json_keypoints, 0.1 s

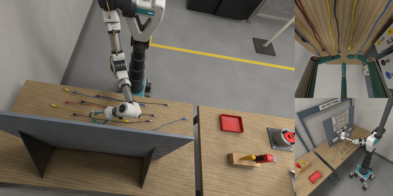R 575 -224 919, 1 -73 -68, 87 -33 36, 25, tips 0 -19 199, 16 9 199, -16 9 199. Base. Camera 911 23 1964, -45 7 -89, -10 99 13
{"arm": {"points": [574.4, -136.1, 1000.2, 555.6, -216.6, 910.5, 594.5, -231.4, 926.8], "thumb": [0.0, -19.3, 199.1], "index": [16.1, 9.4, 199.5], "middle": [-15.9, 9.1, 199.3]}, "base": [0.0, 0.0, 0.000]}

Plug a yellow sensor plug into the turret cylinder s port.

{"arm": {"points": [602.9, -189.8, 966.7, 577.3, -268.4, 876.9, 614.4, -286.4, 893.0], "index": [16.1, 9.3, 199.2], "middle": [-16.1, 9.5, 199.4]}}
